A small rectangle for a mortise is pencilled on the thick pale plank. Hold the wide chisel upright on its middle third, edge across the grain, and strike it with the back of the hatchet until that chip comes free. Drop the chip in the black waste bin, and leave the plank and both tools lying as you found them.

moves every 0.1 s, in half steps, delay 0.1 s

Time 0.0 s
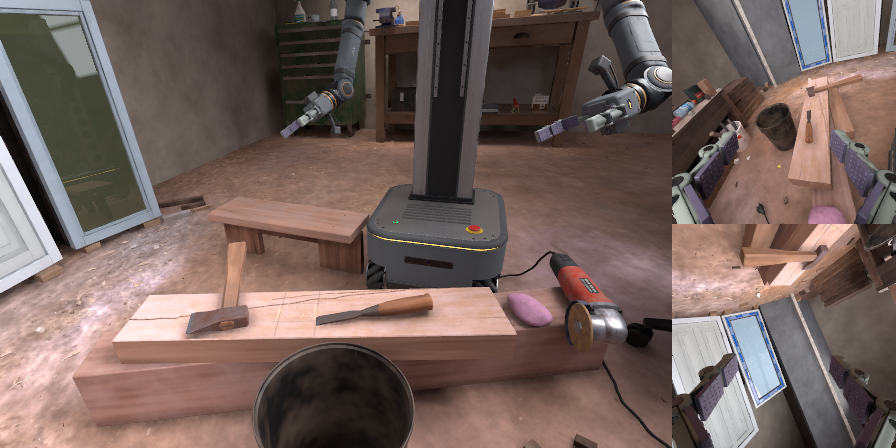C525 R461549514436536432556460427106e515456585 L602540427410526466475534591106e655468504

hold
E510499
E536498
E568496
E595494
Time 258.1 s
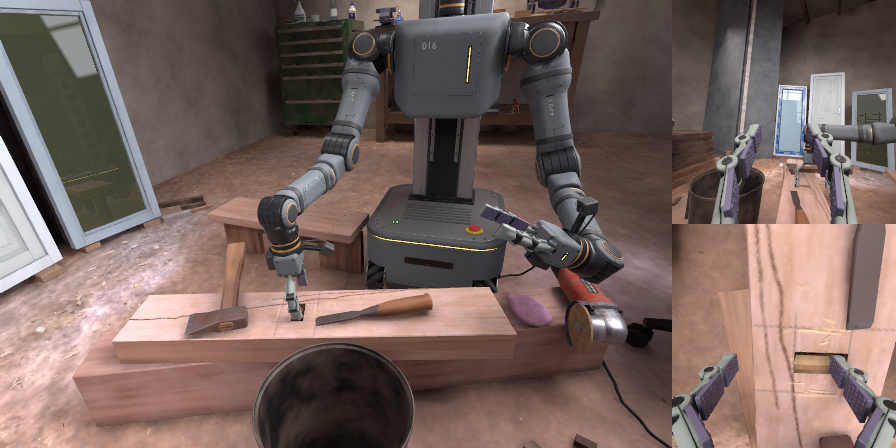C525 R471629421510599504499504400105e496561493 L565570395411456491494491599058e633574477

hold
R500498500
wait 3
R500502503
R500508503
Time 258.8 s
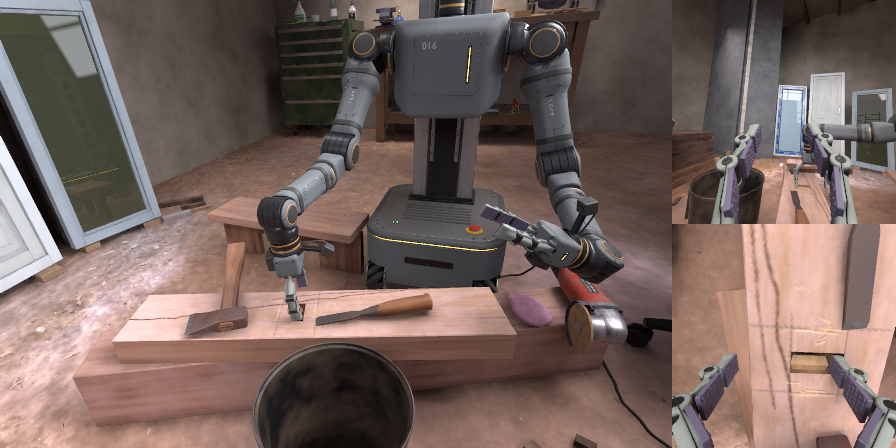C525 R471629420510599503499504400105e496561493 L565571395411456491494491599058e633574477

R500512503
R500512503
hold
hold
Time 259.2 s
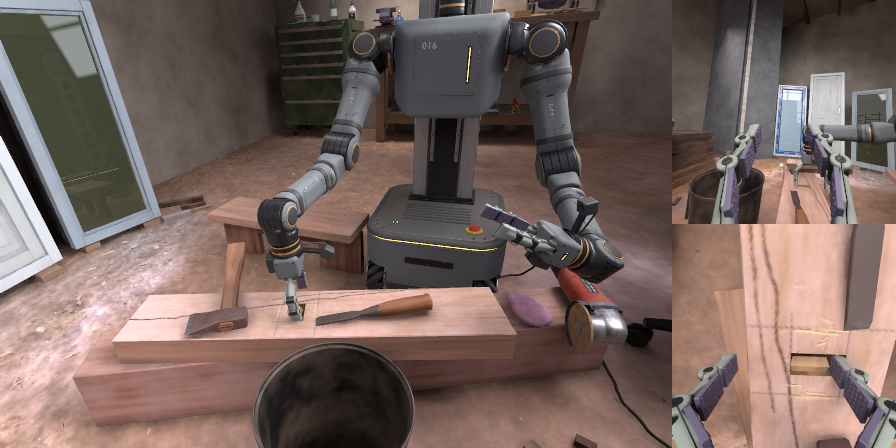C525 R471630420510599503499503400106e496561492 L566571395411456491494491599058e633574477

hold
hold
R501496504
R502492506
R501486507
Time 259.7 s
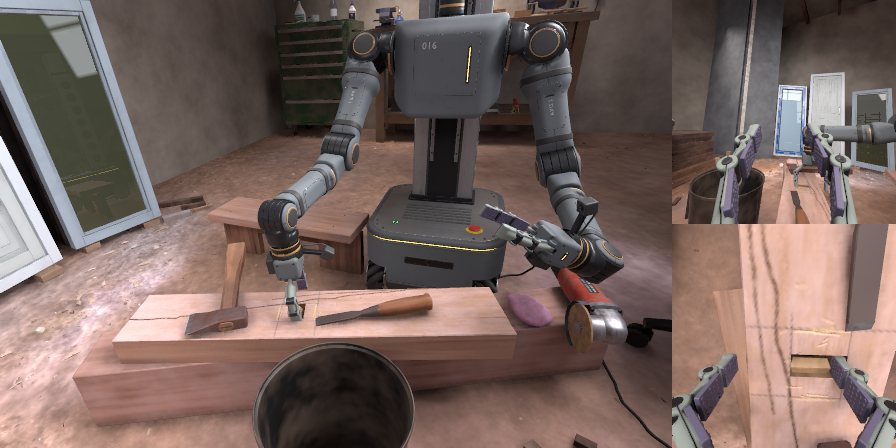C525 R471630420510599503499503400106e496561493 L565571395411456491494491599058e633574477

R500482506
R498482507
R499482508
R501480510
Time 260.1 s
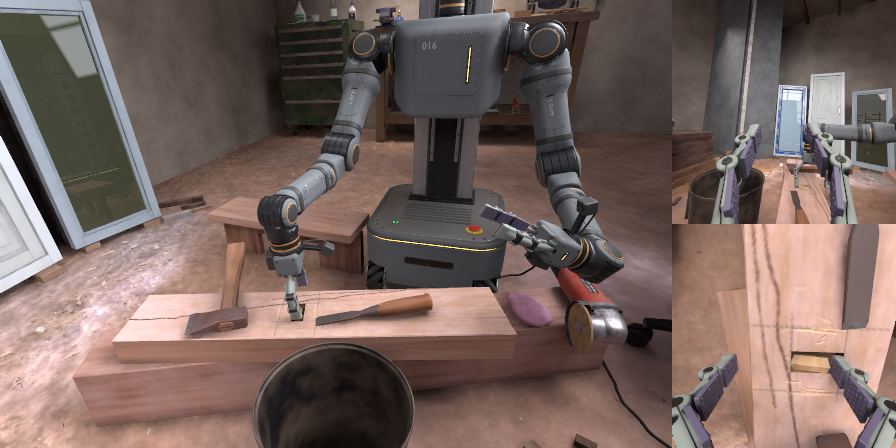C525 R471628420510599503499503400106e496561493 L565570395411456491494491599058e633574477

R501480513
R501482513
R500484516
R500486518
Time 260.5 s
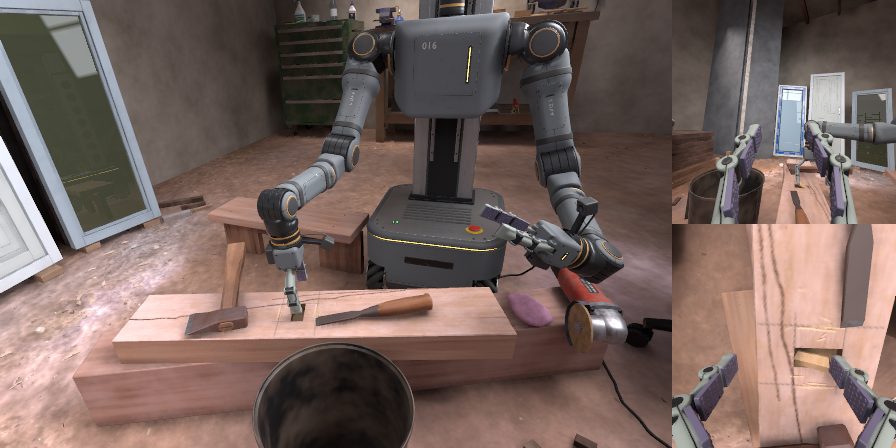C525 R471625422510599503499503400106e496563495 L565571395411456491494491599058e633574477

R500486518
R500490521
R501492523
R501494523
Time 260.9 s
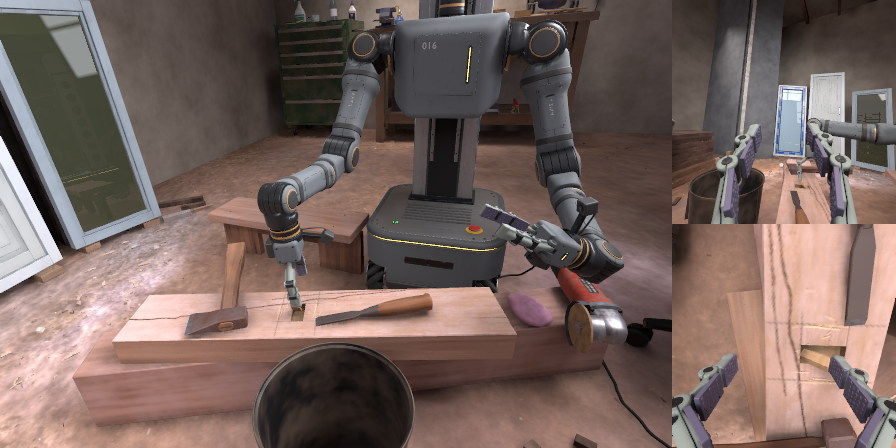C525 R471622424510599502499502400106e496564498 L566570395411456491494491599058e633574477

R503496524
R501498526
R501500526
R500502524
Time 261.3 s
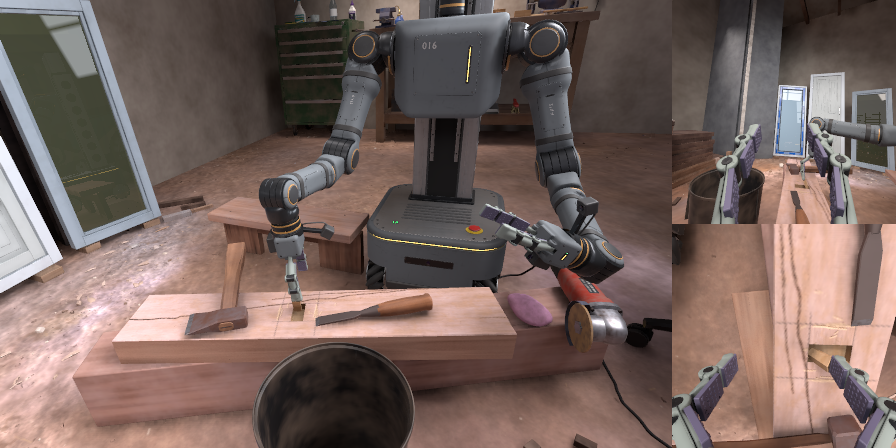C525 R471621428510599502499502400106e496566502 L566570395411456491494491599058e633573477

R500502524
R501500523
R501498520
R502492514
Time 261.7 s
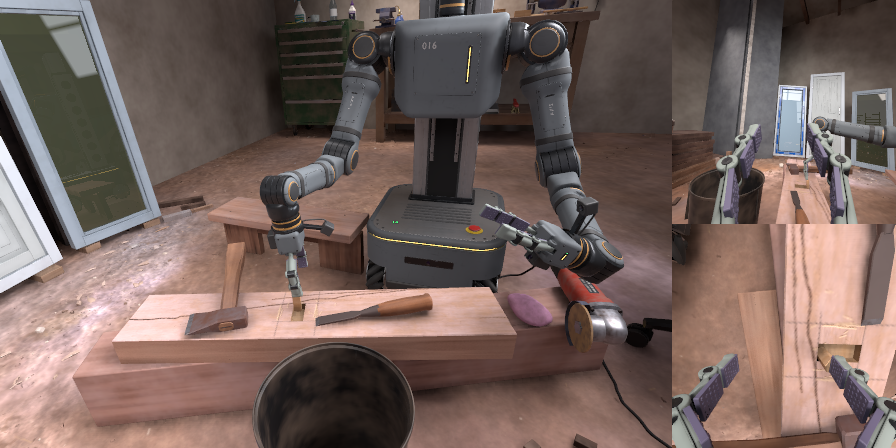C525 R471621431510599502499502400106e496568505 L565571395411456491494491599058e633574477

R501488510
hold
hold
R500494500
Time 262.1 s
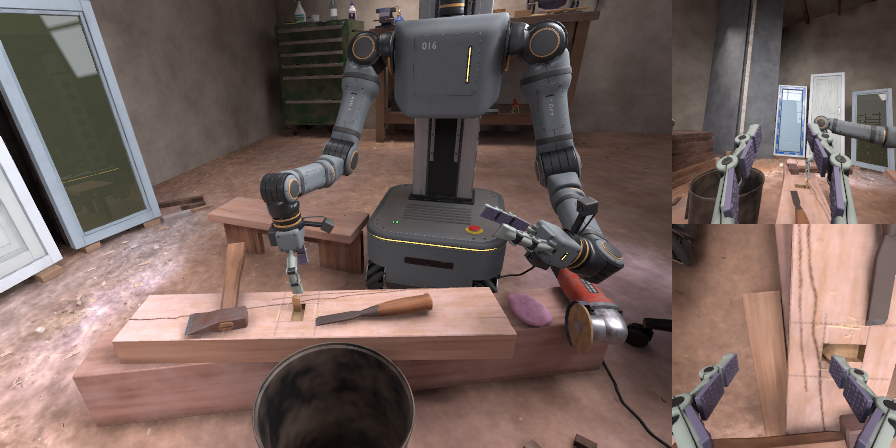C525 R471620432510599503499503400105e496568505 L565570395411456491494491599058e633574477

hold
hold
hold
R501508486
R501520470
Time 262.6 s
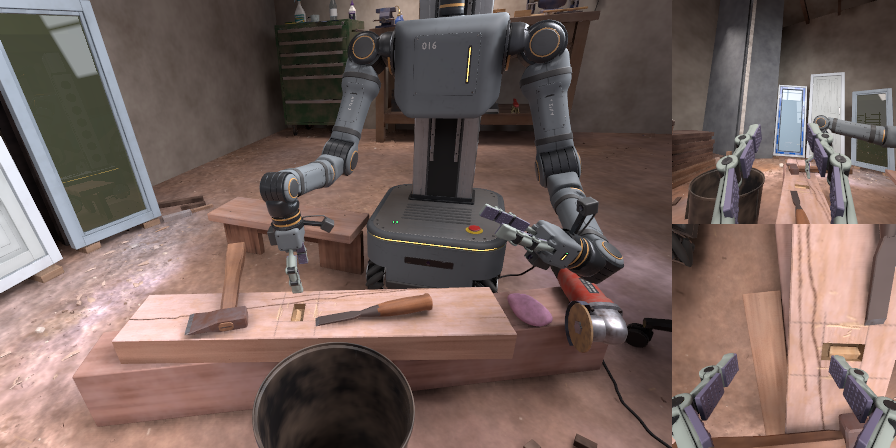C525 R471619432510599503499504400105e496568505 L565570395411456491494491599058e633574477

R500532455
R499538448
R499536456
R499530469
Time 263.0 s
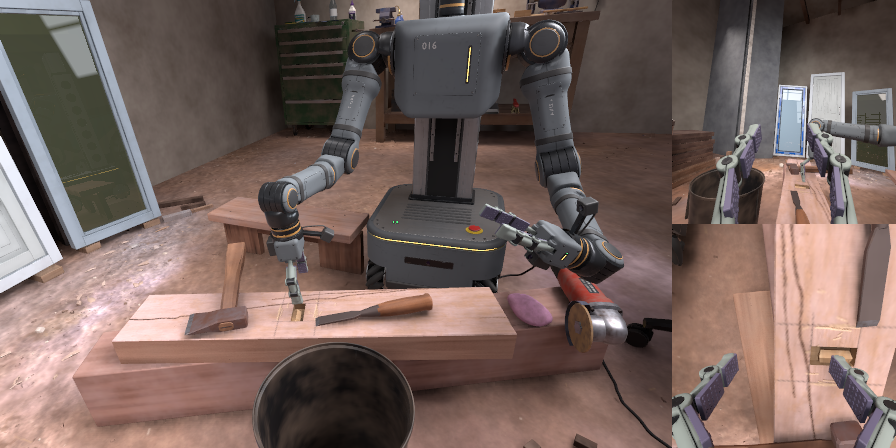C525 R471625425511599504499504400105e496563496 L565570395411456490494491599058e633574477

R501524483
R500520494
R500514503
R501508510
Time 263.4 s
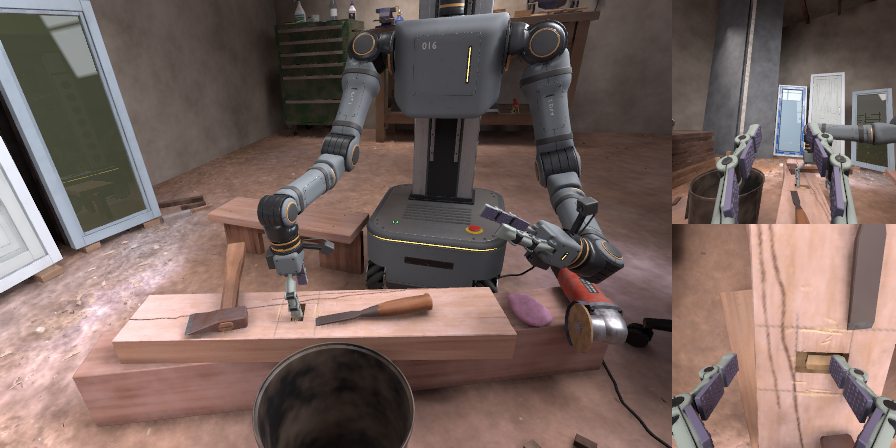C525 R471629422511599504499504400105e496562494 L565570395411456491494491599058e633574477

R500504516
R500504518
R500502521
R500502521
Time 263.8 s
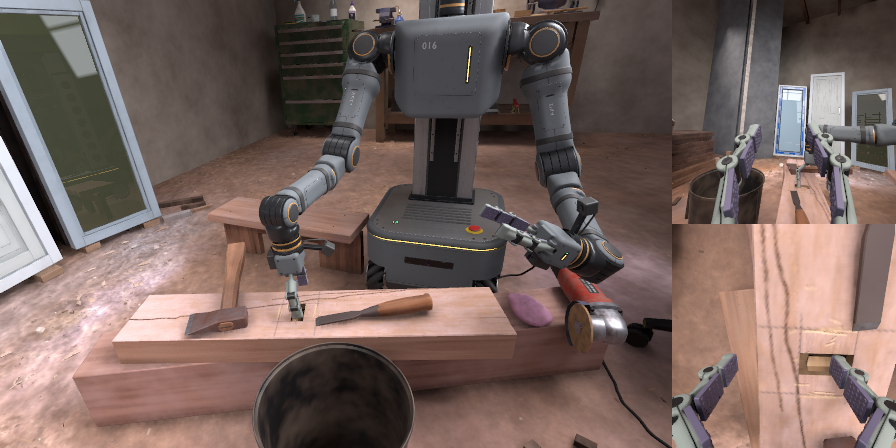C525 R471629423510599502499502400106e496564497 L566570395411456491494491599058e633573477

R501496513
R500492503
R501492489
R502494477
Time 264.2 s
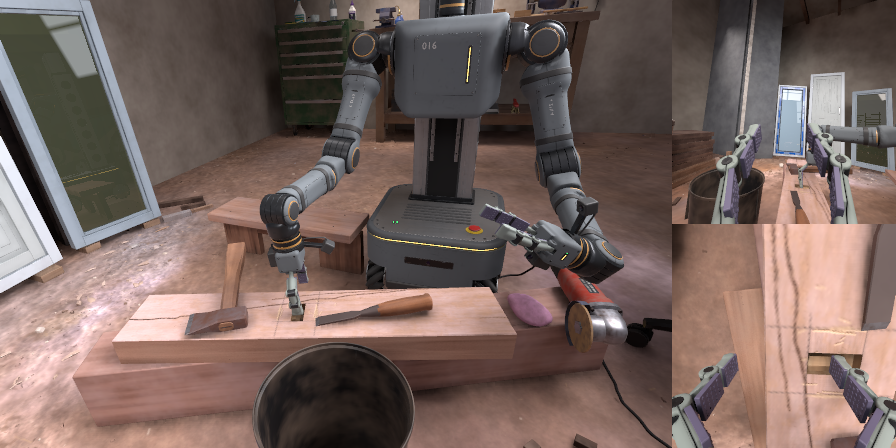C525 R471629425510599503499503400105e496564497 L565571395411456491494491599058e633574477

R502496475
R500496476
R500498484
hold
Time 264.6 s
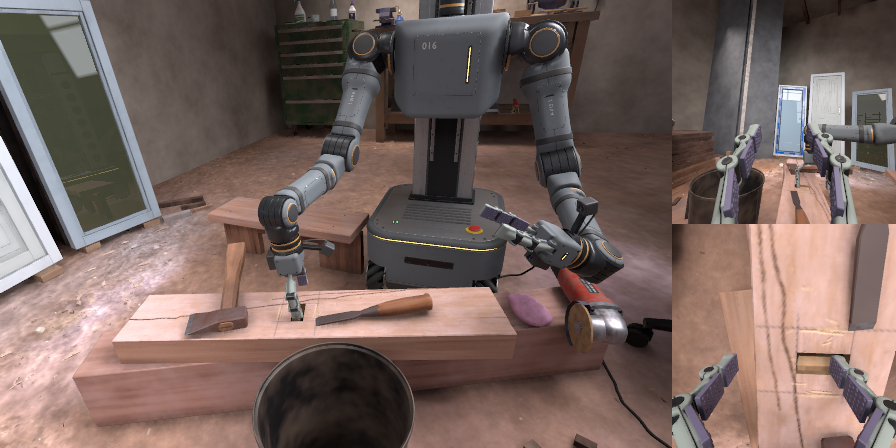C525 R471629421510599504499504400105e496561493 L565570395411456491494491599058e633574477

hold
hold
hold
R500502500
R500508500
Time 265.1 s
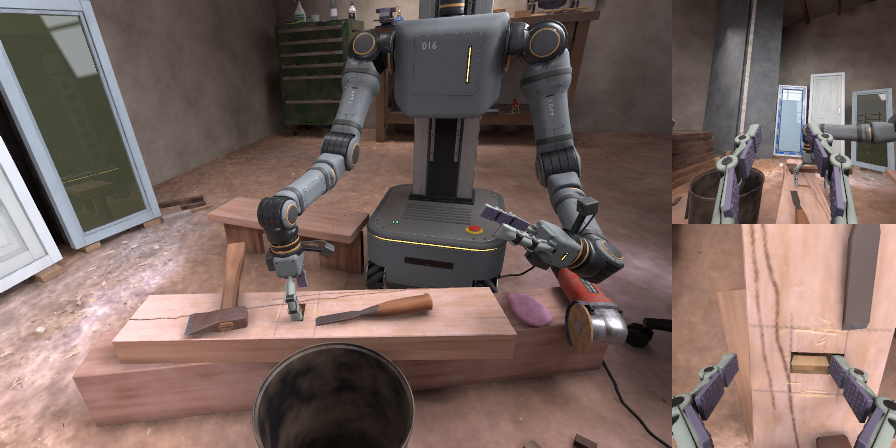C525 R471629420510599503499504400105e496561492 L565571395411456491494491599058e633574477

R500512500
R501512502
R501510504
R500504506
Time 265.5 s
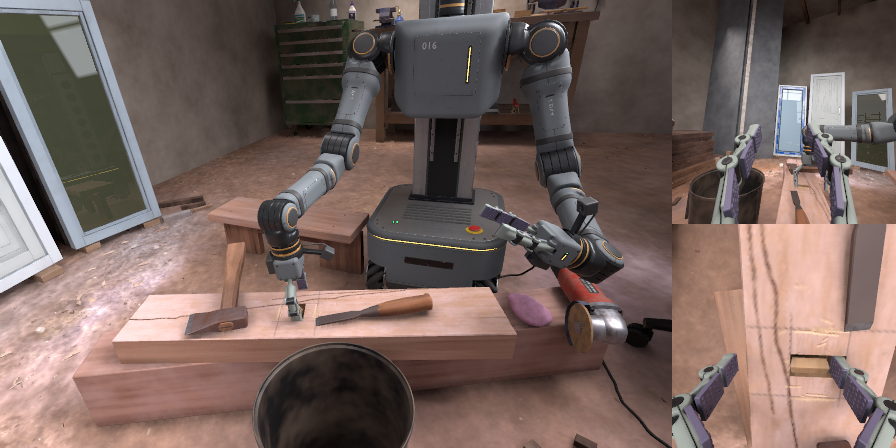C525 R471631420510599503499503400106e496560492 L565571395411456491494491599058e633574477

R500498506
R500492506
R500488506
R500484506
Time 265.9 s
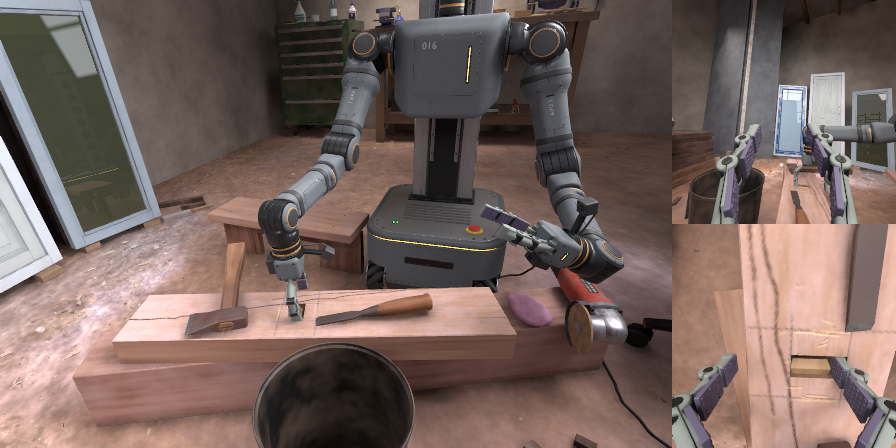C525 R471630420510599503499503400106e496561493 L565571395411456491494491599058e633574477

R499482508
R501482510
R501482513
R500484516
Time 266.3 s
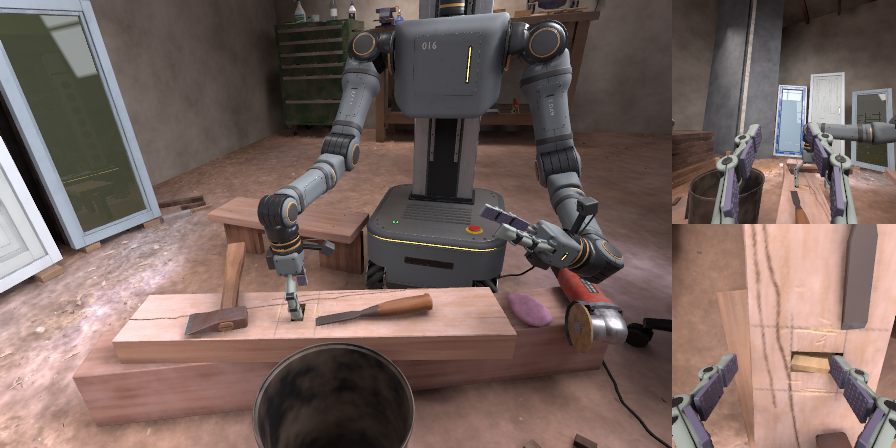C525 R471627421510599502499503400106e496562494 L565570395411456491494491599058e633574477

R500484518
R500486521
R500490524
R500492524
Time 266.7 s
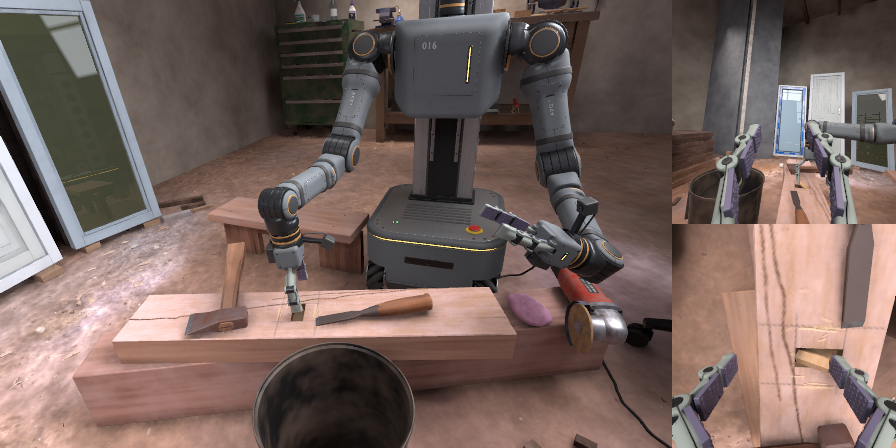C525 R471624422510599502499502400106e496563496 L565570395411456491494491599058e633574477

R500496524
R500498524
R500502521
hold
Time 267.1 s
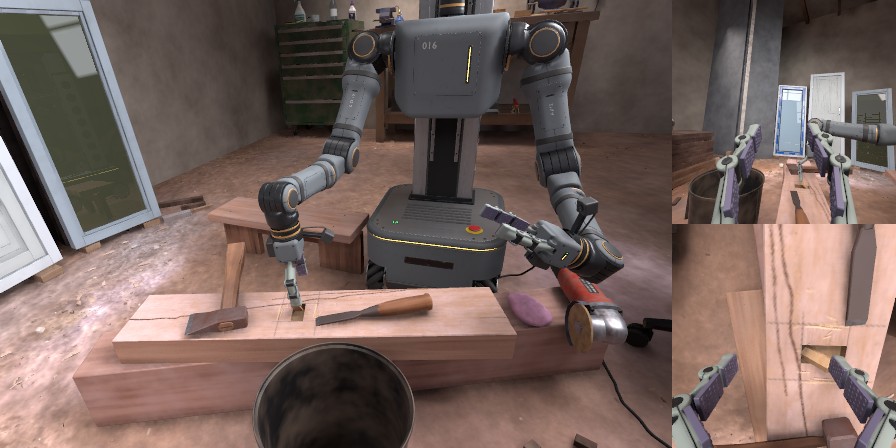C525 R471622425510600501499501400106e496565499 L566570395411456491494491599058e633573477

hold
hold
R502506511
R502502514
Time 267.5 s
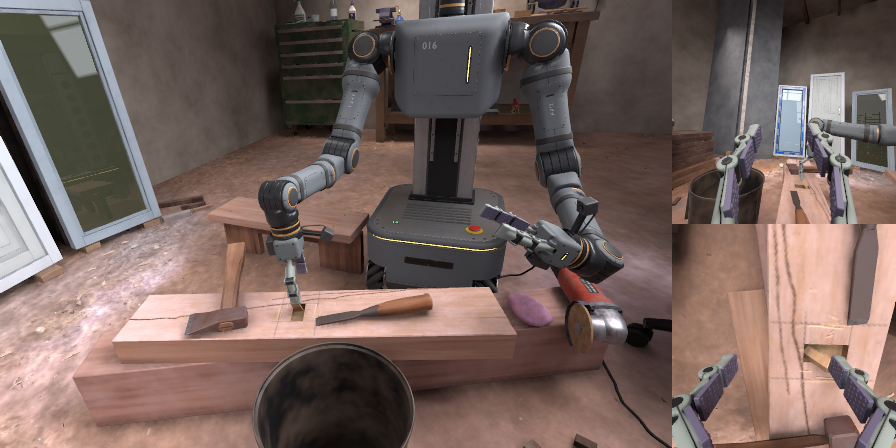C525 R471622425510600501499501400106e496565500 L566570395411456491494491599058e633574477

R501498520
R501496523
R501498523
R501500523
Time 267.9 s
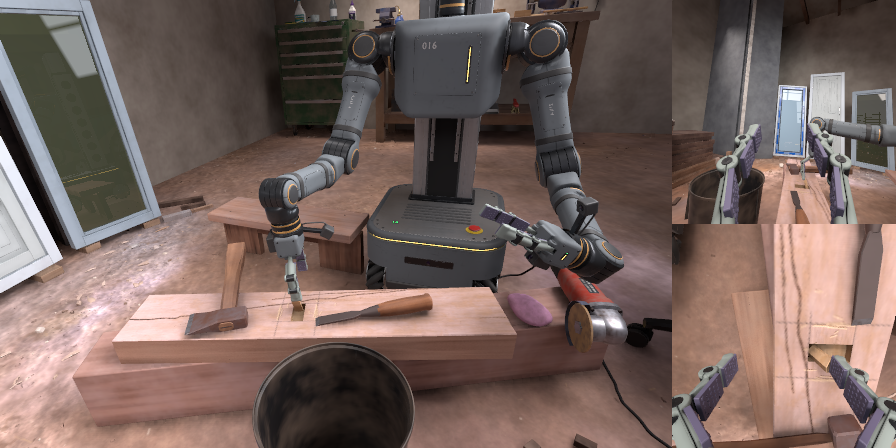C525 R471621428510599502499502400106e496566502 L565570395411456491494491599058e633574477

R500502521
R500502521
R500502518
R500500516
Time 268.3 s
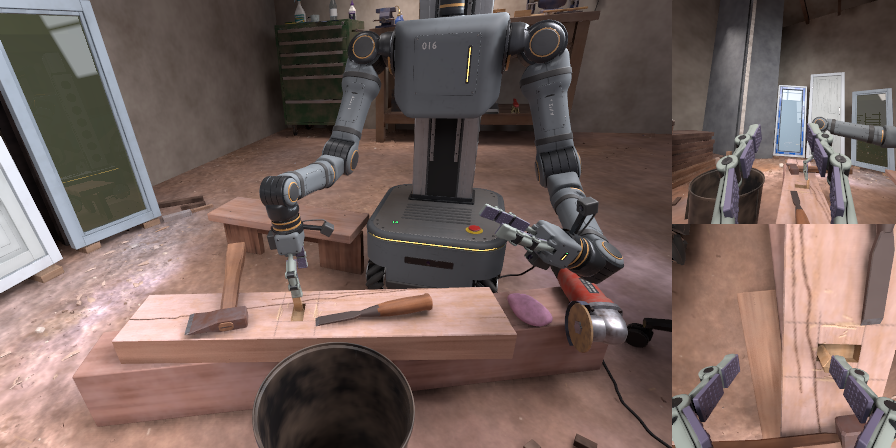C525 R471621430510599502499502400106e496568504 L565570395411456491494491599058e633574477

R500502516
R500502516
R500504516
R499504514
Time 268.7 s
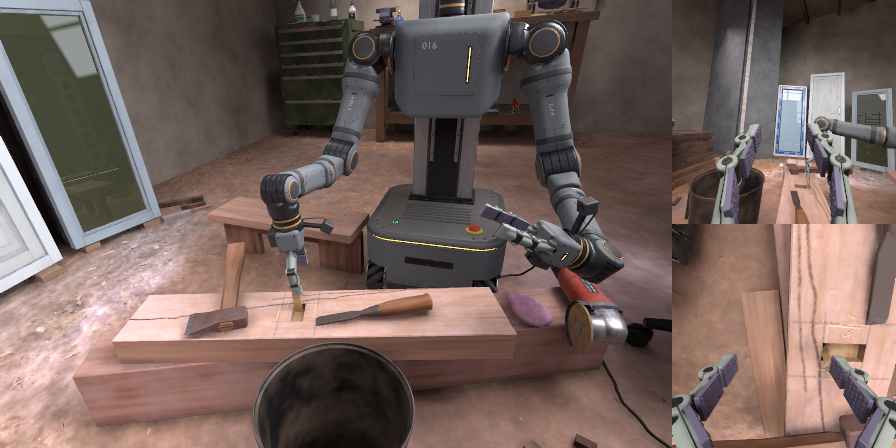C525 R471621432510599502499502400106e495568506 L566570395411456491494491599058e633573477

hold
hold
hold
hold
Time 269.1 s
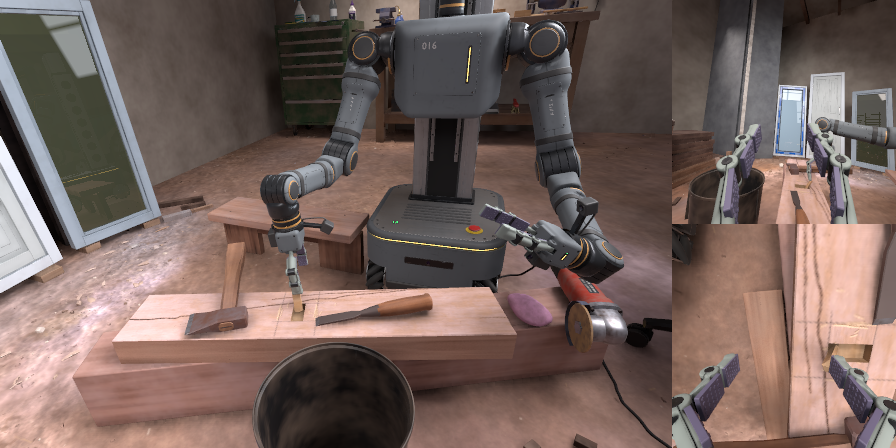C525 R471621433510599503499503400105e495569507 L565570395411456491494491599058e633574477

R501498502
hold
hold
hold
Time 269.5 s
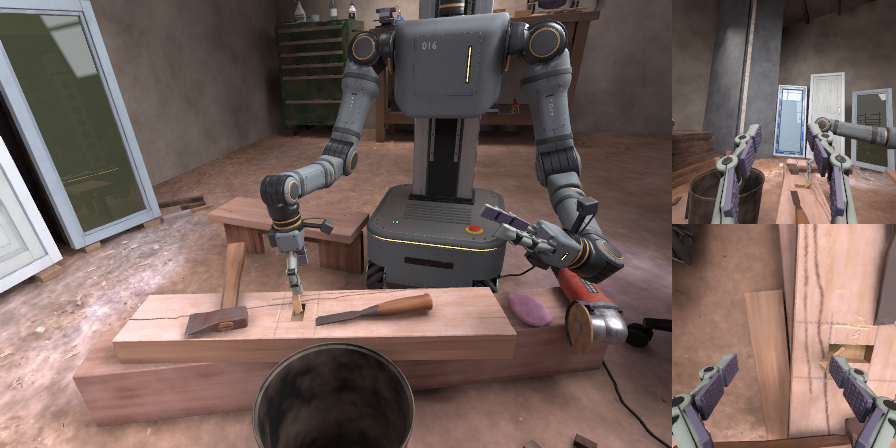C525 R471621433510599503499503400105e495569507 L565570395411456491494491599058e633574477

hold
hold
R500494497499512498500
R499492493497524497500
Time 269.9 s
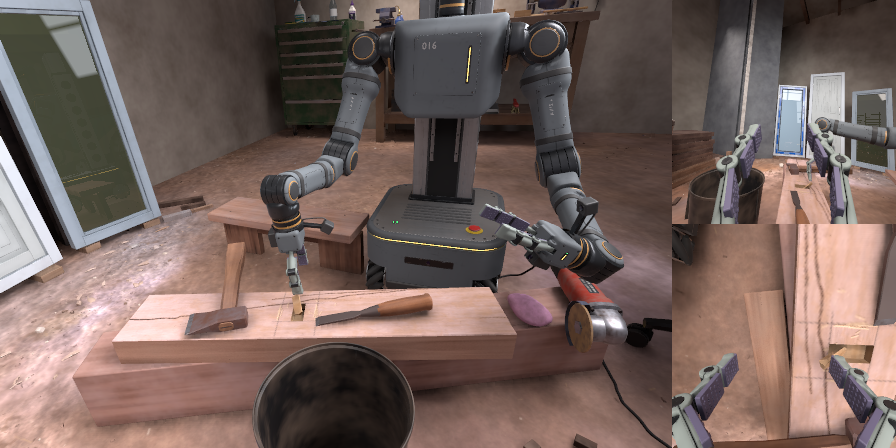C525 R471621433511599503498504400105e495569507 L565570395411456491494491599058e633574477

R498488489495536497500
R498486486495544497500
R500484484493548495500
R498484483493550495500
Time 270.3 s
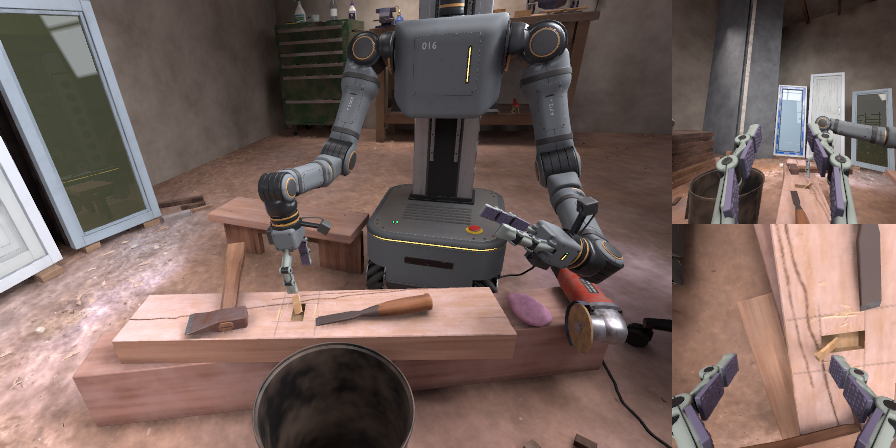C525 R470619431513599498476501403105e494568507 L565570395411456491494491599058e633574477

R498484483493550495500
R498486483493550495460
R500486484495550494460
R500490484495550494460
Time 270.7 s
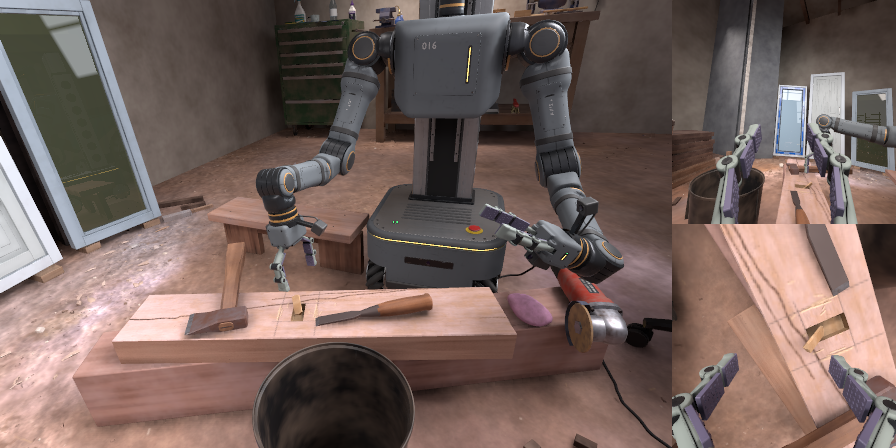C525 R470617428514599491450499414099e493568508 L565570395411456491494491599058e633574477

R497492484493550495460
R498496483493550495469
R498498483492548494500
R498502483492548494500
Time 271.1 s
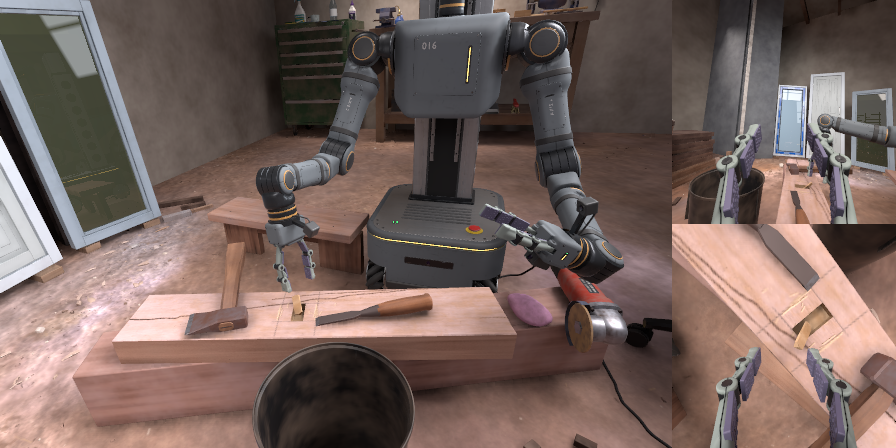C525 R470617426513598485430498429056e493569509 L565570395411456491494491599058e633574477

R498504486493550495500
R498504486493550495500
R500504484493550495500
R497504484493548495500
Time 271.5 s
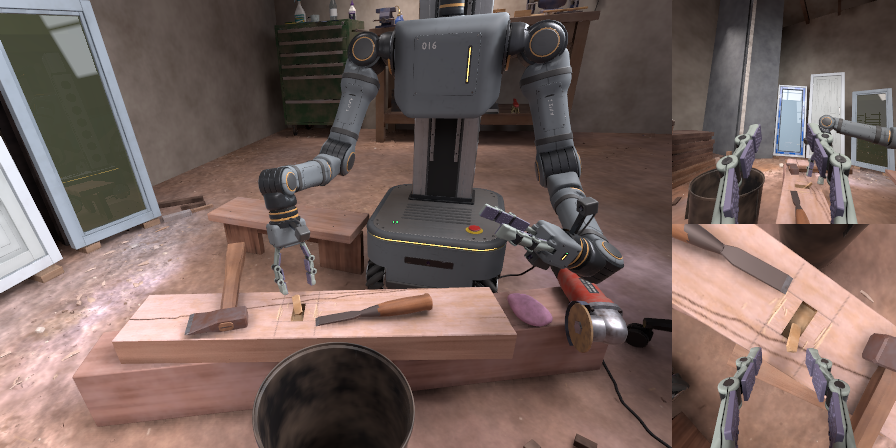C525 R470617423511597478413498451056e493570511 L565570395411456491494491599058e633574477

R498510486493544495500
R498516489495538497500
R499524493497526497500
R499526496
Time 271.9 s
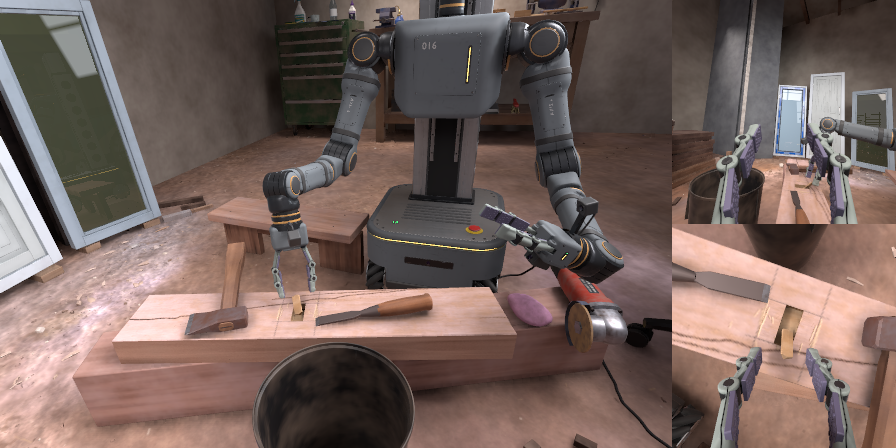C525 R469620421507596472403500475056e495571512 L565570395411456491494491599058e633574477

R499520498
R500510500
hold
hold
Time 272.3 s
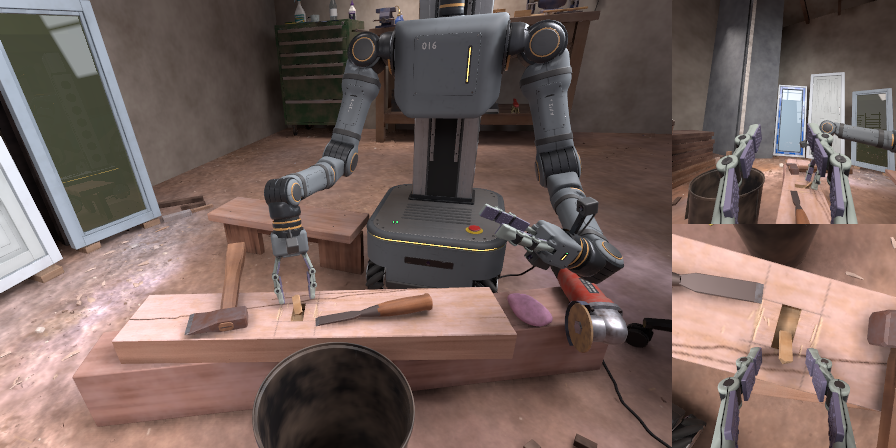C525 R469623421507596472403500477056e496571512 L565570395411456491494491599058e633574477

hold
R499498498500500500474
R499498498500500500460
R497498497500500500460
R499498498500500500460
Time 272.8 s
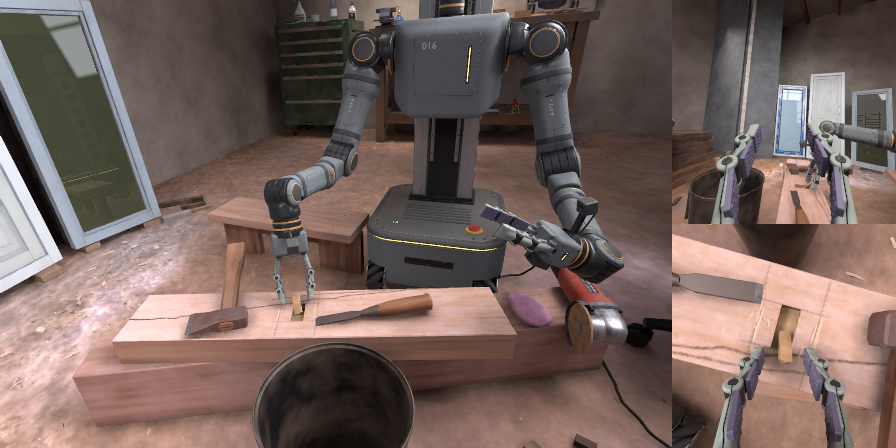C525 R469623420507596472403500477039e496571512 L565571395411456491494491599058e633574477

R500498500498500501461
hold
hold
hold
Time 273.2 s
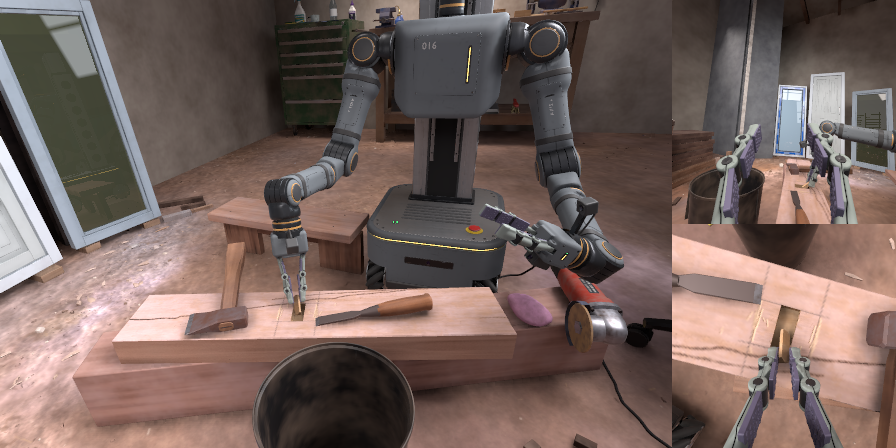C525 R469623420506596472403499477013e496571512 L565570395411456491494491599058e633574477

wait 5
R500496500
R500486500
R500472500
R503458500
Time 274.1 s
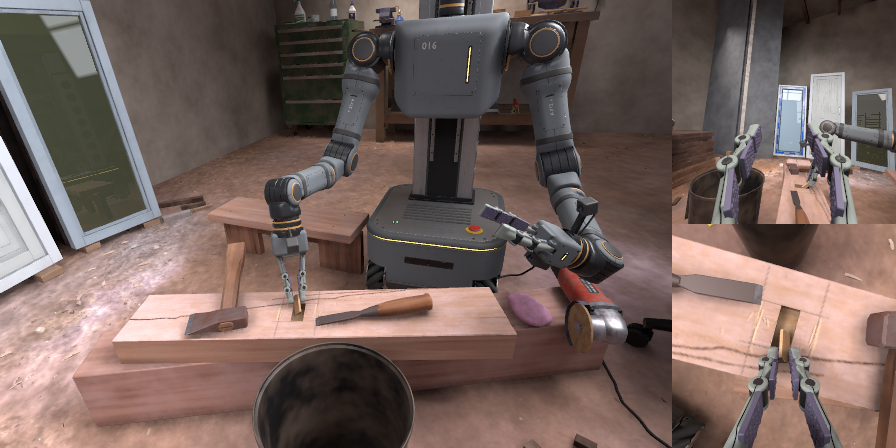C525 R469621420506596471403499477013e496571512 L565571395411456491494491599058e633574477

R504452502
R506450500
R506452500
R504466499
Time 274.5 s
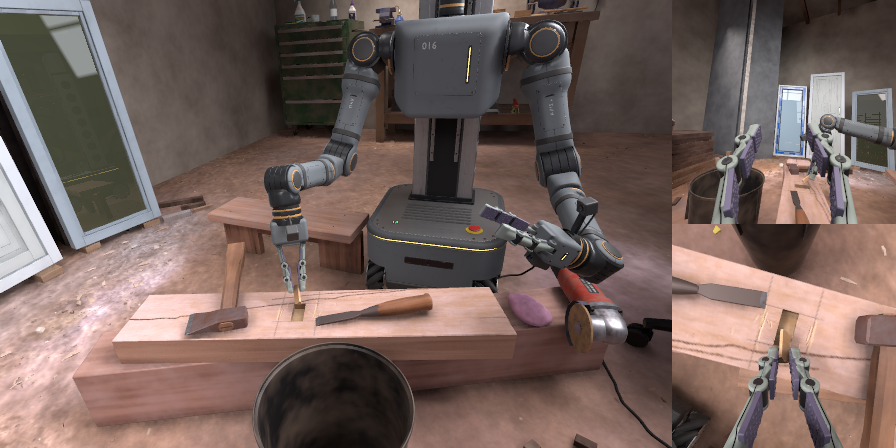C525 R470614420506596471403499477013e495570512 L565571395411456491494491599058e633574477

R503480500
hold
hold
hold
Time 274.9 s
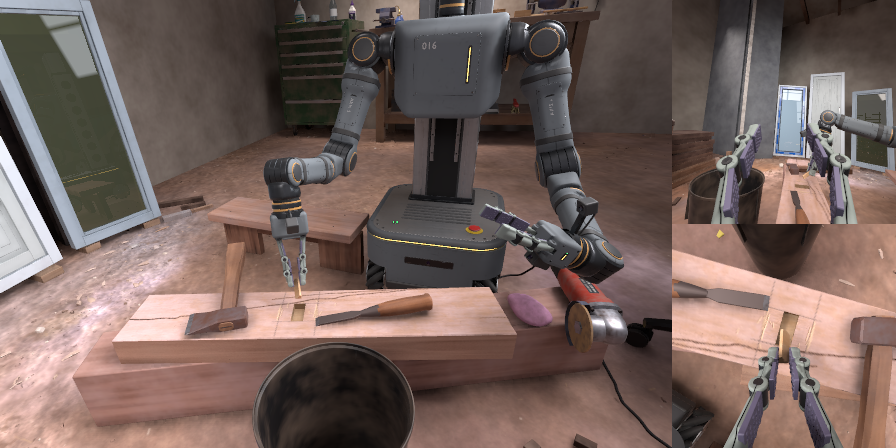C525 R470612420506596471403499477013e495570511 L565570395411456491494491599058e633574477

R508490482497502500500
R517480459492506499500
R531466426484510500500
R542456399480514501500
R551452382476514503500
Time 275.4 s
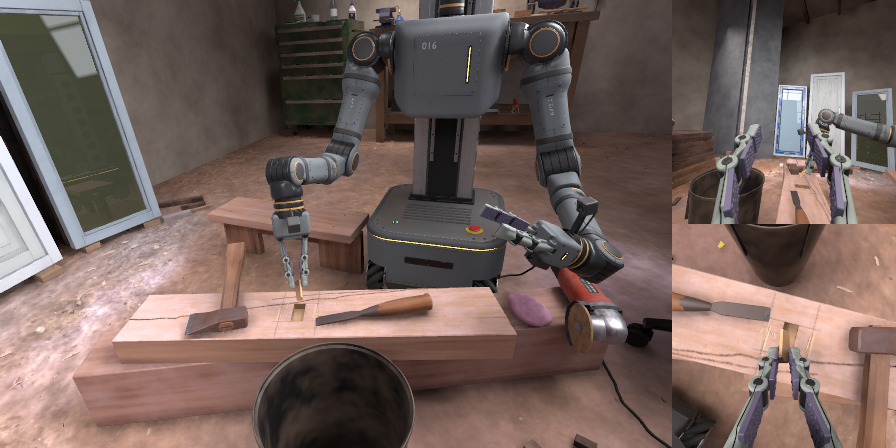C525 R473609413505594467402499480013e499569505 L565570395411456491494491599058e633574477

R554454373476516503500
R556466369473516502500
R556480369473518502500
R554500373473516502500
